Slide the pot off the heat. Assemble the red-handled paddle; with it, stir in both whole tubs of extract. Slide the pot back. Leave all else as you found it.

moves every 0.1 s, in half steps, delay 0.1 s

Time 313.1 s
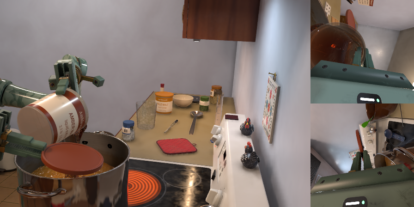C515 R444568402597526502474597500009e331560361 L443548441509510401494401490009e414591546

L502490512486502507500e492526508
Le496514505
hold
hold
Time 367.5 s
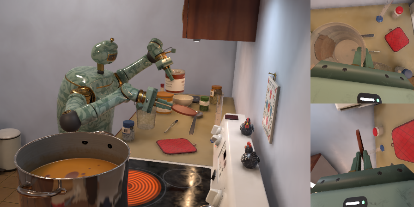C515 R522602612596526496474596502009e414610573 L531591706551583477451507413008e500569787

L588536492496502500500
L595538493496502500500
L597538492496500500500
L597538492496500498500
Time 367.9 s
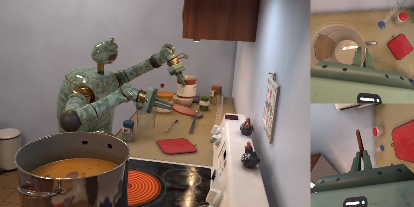C515 R522602612596526496474596502009e414610573 L551599704550583474450503414008e506578784

L597540492496500498500
L595540491496500498500
L584544488496502498500
L573548483496500498500
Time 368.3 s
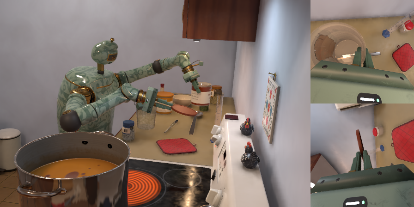C515 R522602612596527496474596502009e414610573 L574610702549582472449501414008e510586777

L559554480
L547560477
L542564474
L540562474
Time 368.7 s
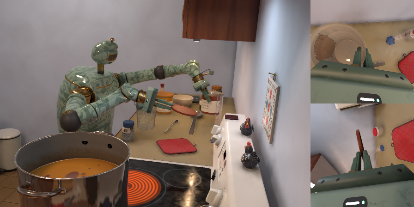C515 R522602612596526496474596502009e414610573 L586624697549582471449500414008e512594767

L537560475
L532556477
L519540486
L505522493
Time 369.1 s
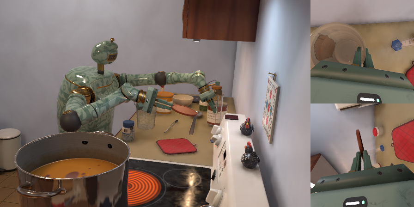C515 R522603612596527496474596502009e414610573 L593635693549582471449500414008e513600758

L496510498
L501520498492500503520
hold
hold
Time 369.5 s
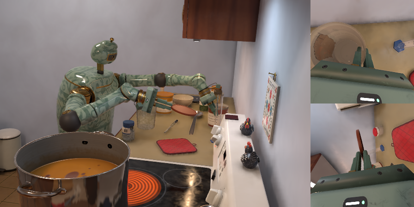C515 R521602612596526496474596502009e414611573 L593638693549582471450499414027e513602758

hold
hold
hold
hold
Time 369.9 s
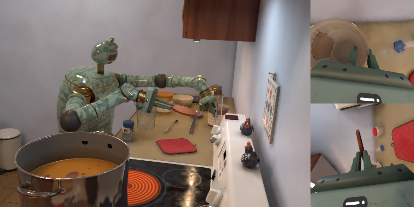C515 R522602612596526496474596502009e414610573 L593638693549582469449498414028e513602758

hold
hold
L498498499
L501498498
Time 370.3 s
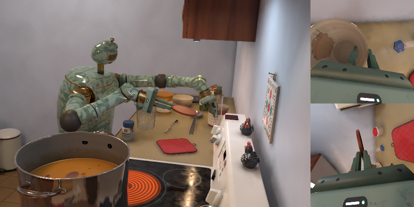C515 R522602612596526496474596502009e414610573 L593638692549582469449498414028e513602758

hold
hold
L497498501
hold
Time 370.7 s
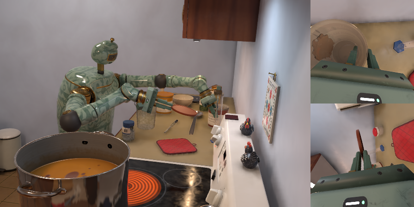C515 R522602612596526496474596502009e414610573 L593638692549582469449498414028e513602758

hold
hold
hold
hold
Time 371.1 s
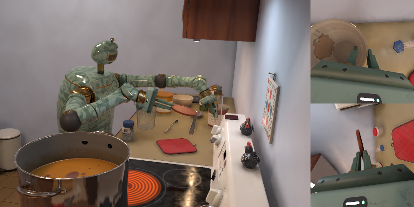C515 R522602612596526496474596502009e414610573 L593638692549582469449498414028e513602758

hold
hold
hold
Re496484500
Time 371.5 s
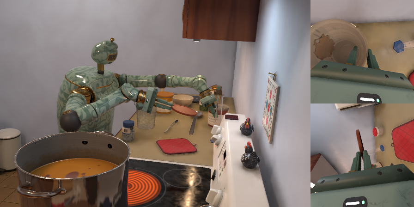C515 R522602612596526496474596502009e414610573 L593638692549582469449498414028e513602758

Re488476497
Re491470500
Re493472501
Re492478499
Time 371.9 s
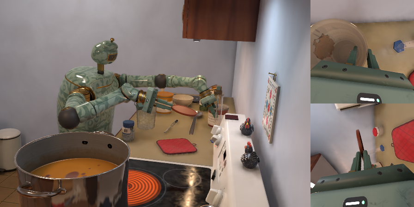C515 R522602612596526496474596502009e412604572 L593638692549582469449498414028e513602758

Re492478499
Re493476501
Re492474503 Le499494497
Re492474503 Le499500502
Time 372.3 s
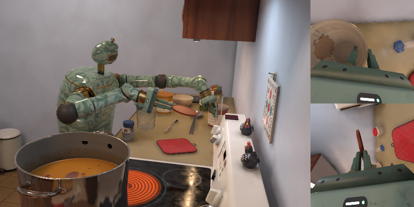C515 R522602612596526496474596502009e410599573 L593638692549582469449498414028e513602758

Re492476503
Re492474503
Re495470507
R499498502e495468507
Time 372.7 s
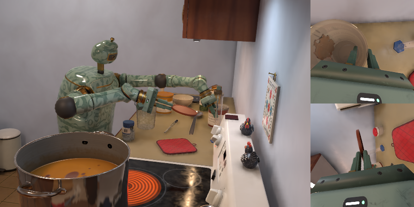C515 R522602612596526496474596502009e409593574 L593638692549582469449498414028e513602758

R501498503500500500500e495470507
R499498502e493460510
Re493456512
Re493458512
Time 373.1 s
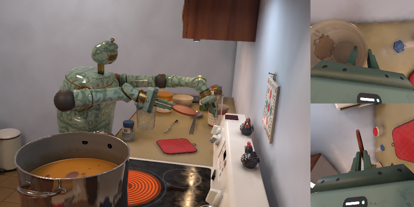C515 R522602612596526496474597502009e407585576 L593638692549582469449498414028e513602758

hold
hold
Re499496502
hold
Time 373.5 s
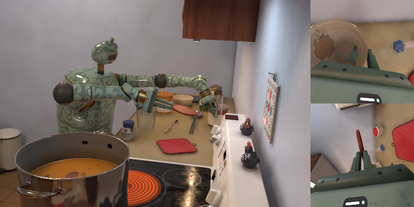C515 R522603612596526496474596502009e407582577 L593638692549582469449498414028e513602758

hold
hold
hold
hold
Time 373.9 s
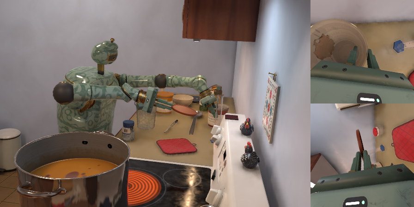C515 R522602612596526496474596502009e407582577 L593638692549582469449498414028e513602758

hold
hold
hold
hold
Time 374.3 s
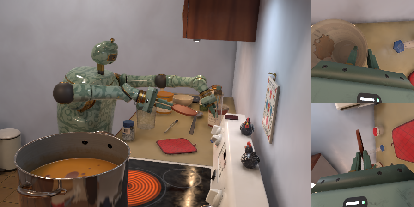C515 R522602612596526496474596502009e407582577 L593638692549582469449498414028e513602758

hold
R504498515501496498500 L494490504
R514498534499492497500e526500500 L488480508
R527498564499488497500e551500503 L481466514
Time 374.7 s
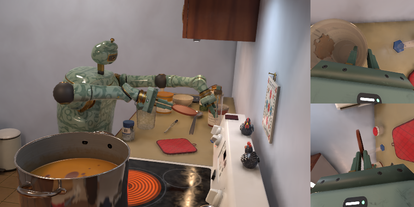C515 R523602614597526498474597502009e410581577 L593637693549582469449498414028e513601760

R539498587500482496500e571502507 L474456519
R545496602500478496500e583502514 L470450524
R548496610502476496500 L469444526500502500495
R547496612502476494500 L474446535
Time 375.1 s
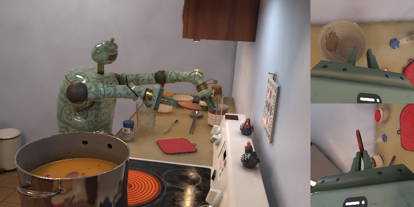C515 R532602634596524511476597498009e428580581 L587627697549581469449498414028e513595769

R547494612501476494500 L480448546500500500488
R547496612500476496500 L489450561
R547496612500476496500e581492550 L497454573500500500489
R547496612501476494500e578494556 L502454581501500498500
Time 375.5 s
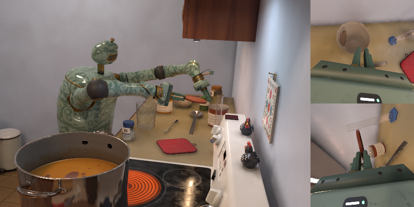C515 R543602659594521528480598495009e446578591 L584616708549581469449498414000e511590781

R548496610501476494500e577504559 L503454584
R551504598501480494500 L504456582501500498500
R558512584503486493500 L504458580
R565522565504492491500 L503458578501500498500
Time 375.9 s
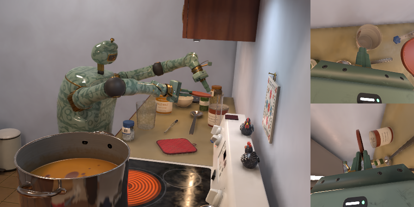C515 R554602682589517543485599493009e463582604 L585606727551580469449499414000e507587792

R572532551503496488500 L501462572
R573538543506498487500 L501472553
R572540535506500487500 L502482531500500500500
R562540529506500487500 L501490513
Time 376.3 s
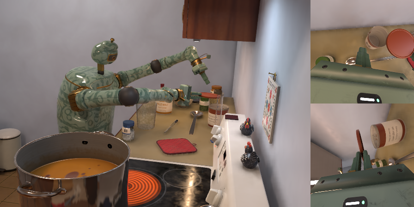C515 R570610694588508547493600496009e475599615 L585599741551580470449500414000e504585798

R549538523506500487500 L498496504
R533534514506500487500
R520528509505500489500
R511520505503502493500
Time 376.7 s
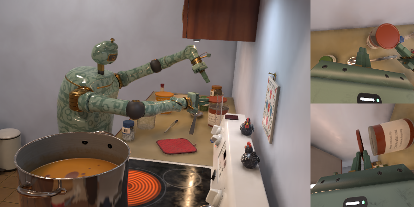C515 R580618699588498547502600501009e479616624 L585599742551580470449500414000e504585798

R504512502502502494500
R500506500
R500502500
hold
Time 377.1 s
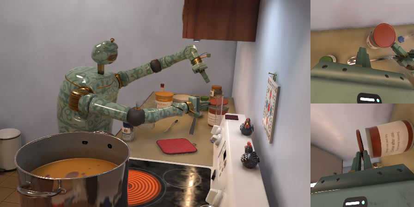C515 R581621699588494546505600503009e479620625 L585599742551580470449500414000e504585798

hold
hold
hold
hold
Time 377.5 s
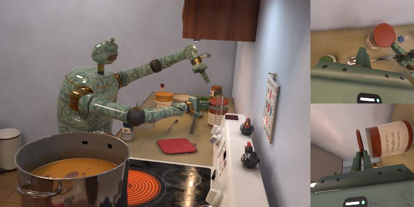C515 R581621699588494546505600503009e479620625 L585599742551580470449500414000e504585798

hold
hold
hold
hold
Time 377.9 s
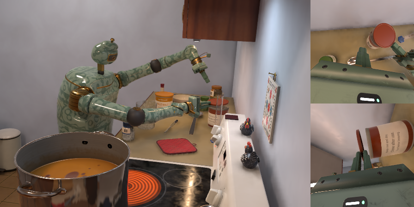C515 R581621699588494546505600503009e479620625 L585599742551580470449500414000e504585798

Re501484498
Re504466500
R497496501e504456502
Re505452504
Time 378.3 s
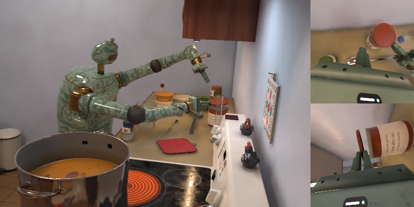C515 R581621699588494546505600503009e480614625 L585599742551580470449500414000e504585798

Re505450509
Re505450513
Re503454514
hold
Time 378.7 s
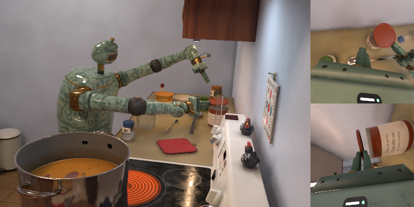C515 R581621699588494546505600503009e480604627 L585599742551580470449500414000e504584798

hold
hold
hold
hold
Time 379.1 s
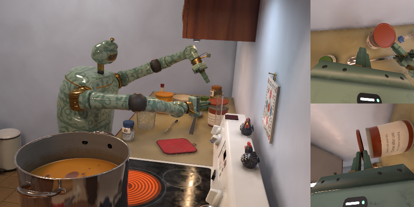C515 R581621699588495546505600502009e480603628 L585599742551580470449500414000e504584798

hold
hold
hold
hold
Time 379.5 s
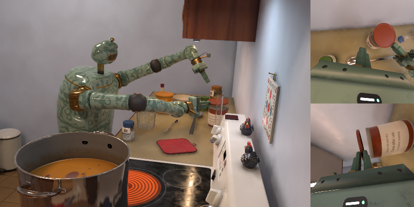C515 R581621699588495546505600502009e480603628 L585599742551580470449500414000e504584798

hold
hold
hold
R500502500 L501500494499502497500
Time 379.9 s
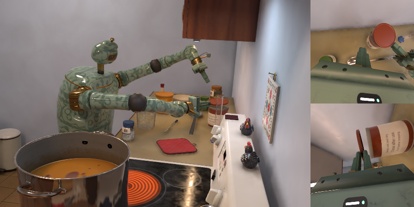C515 R581621699588495546505600502009e480603628 L585599742551580470449500414000e504584798

R500508500498500504500 L505504485499504497500
R501516503495500507500 L512512472500504500500
R503518503494500508500 L517516460500506500500
R507514503 L522520449499510497500
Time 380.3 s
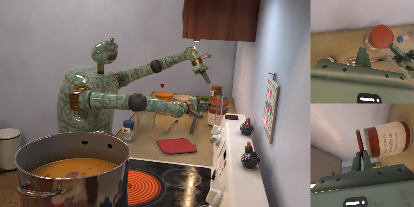C515 R582624700589499546501600500009e481603629 L587601737551580468447500415000e506586793

R510506507498500504500 L525522441499510497500
R510502507498500506500 L525522437499510497500
R507498503496500509500 L525522437499512497500
R503498503494500513500 L524522439499510497500
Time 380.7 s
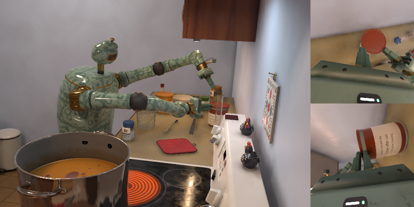C515 R584625701588504547497600498009e482601632 L593606724549579463440500420000e510588780

R499500502493500512500 L525522441499510497500
R498504499496500509500 L523520447499510497500
R498504499 L520518454498508499500
R498504499 L514510467498504499500
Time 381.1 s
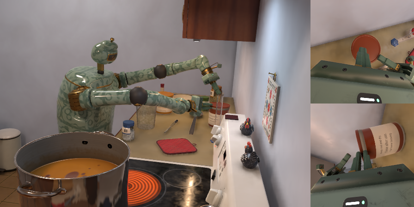C515 R584625701588511546491599495009e481597633 L599611711547578459434500425000e511590764

R497504501500500500500 L509506480499502497500
L503502493
R499504502
L500498500500500500500
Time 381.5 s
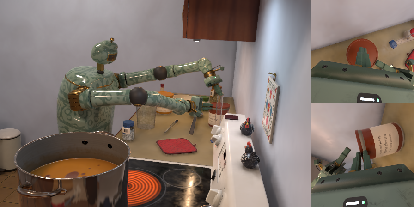C515 R584625701588510546491599494009e481597633 L600613707547578457432500426000e511590760

L500498500
hold
hold
hold
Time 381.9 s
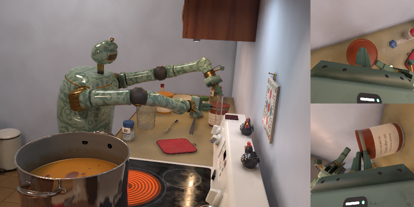C515 R584625701588510546492599494009e481597633 L600613707546578457432500426000e511590759

hold
hold
hold
hold
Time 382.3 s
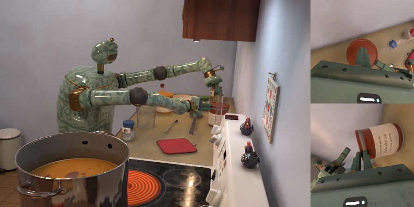C515 R584625701588510546492599494009e481597633 L600612707547578457432500426000e511590759

hold
hold
hold
hold
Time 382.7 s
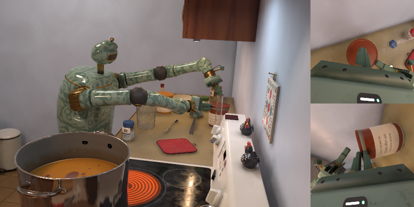C515 R584625701588510546492599494009e481597633 L600612707547578457432500426000e511590759

R500502500
R500498500500500504500
R500494500499500506500
R501494498
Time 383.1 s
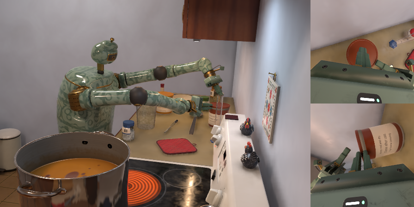C515 R584625701588513546489599494009e481595634 L601613707546578457432500426000e511590759

R499496497499500502500
R499500497500500500500
R498502499501500498500
R500502500502500496500
